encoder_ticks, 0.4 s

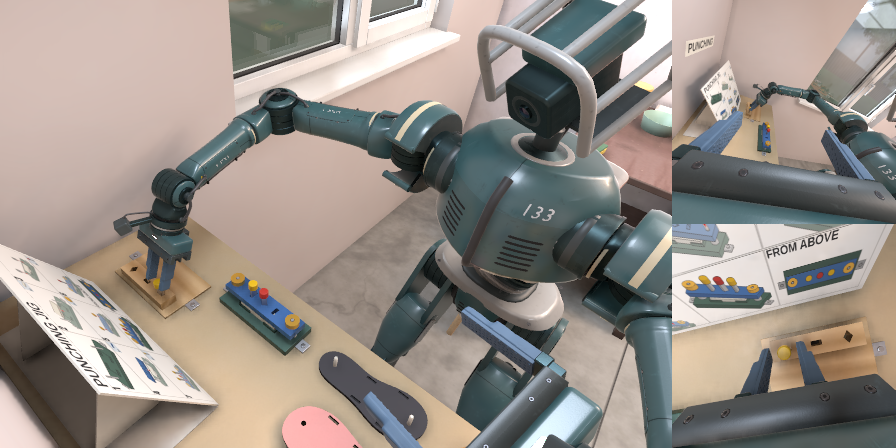R joints 80 71 -91 85 -95 59 7, 533 -451 71, 35 5 -94, 14 -99 -1, 35. L joints 72 31 -25 76 -54 89 -27, 497 123 444, -13 -98 -18, -96 8 27, 110. Torso joints 365. Base. Camera 722 197 782, -56 -51 -66, -73 68 9
2961,2853,1017,3011,972,2724,2130,35,2869,2402,1767,2918,1430,3065,1735,110,365,0,0,2048

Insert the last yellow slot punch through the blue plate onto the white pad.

2946,2844,1013,3001,969,2704,2130,35,2869,2402,1767,2918,1430,3065,1735,110,365,0,0,2048
